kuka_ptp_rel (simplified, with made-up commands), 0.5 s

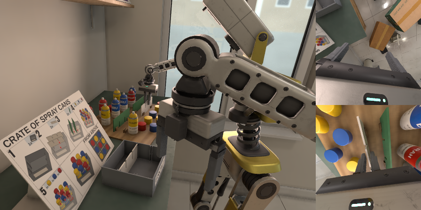R joints 97 90 -113 90 -83 70 -65, 358 -517 69, 6 12 -99, 89 -46 0, 14. L joints 121 74 -97 100 -77 110 -118, 386 394 308, 0 0 -100, -57 82 0, 110. Torso joints 469. Base. Camera 496 709 566, -15 -91 -38, -99 14 6

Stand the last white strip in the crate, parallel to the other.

R: PTP_REL {A1 -0.14, A2 0.12, A3 -0.05, A4 0.21, A5 -0.36, A6 -0.31, A7 0.10}
R: GRIP(0.0)
